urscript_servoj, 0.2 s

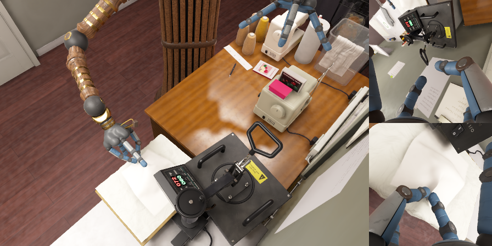R joints 62 62 -83 89 77 -53 70, 848 -309 1054, 53 47 -71, 64 -77 -3, 0, tips 0 -15 180, 134 0 168, 2 3 179, -130 0 170. L joints 80 108 -62 127 -84 58 -146, 651 255 1501, 67 -32 -67, -60 29 -74, 32, tips 0 26 179, 146 0 157, 0 -26 179, -144 0 160. Torso joints 468. Camera 1351 -124 2146, -52 3 -85, 7 100 0
servoj([1.0877, 1.0780, -1.4546, 1.5520, 1.3486, -0.9177, 1.2152]) # right
rq_move(255) # right
set_thumb([0.000, -0.015, 0.180]) # right
set_index([0.134, 0.000, 0.168]) # right
set_middle([0.002, 0.003, 0.179]) # right
set_ring([-0.130, 0.000, 0.170]) # right
servoj([1.3970, 1.8775, -1.0855, 2.2148, -1.4674, 1.0164, -2.5511]) # left
rq_move(213) # left
set_thumb([0.000, 0.026, 0.179]) # left
set_index([0.146, 0.000, 0.157]) # left
set_middle([0.000, -0.026, 0.179]) # left
set_ring([-0.144, 0.000, 0.160]) # left
set_torso([0.468])

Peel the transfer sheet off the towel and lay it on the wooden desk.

set_thumb([0.000, -0.010, 0.177]) # right
set_index([0.137, 0.000, 0.166]) # right
set_middle([0.000, -0.001, 0.177]) # right
set_thumb([0.000, 0.027, 0.179]) # left
set_index([0.146, 0.000, 0.158]) # left
set_ring([-0.147, 0.000, 0.157]) # left
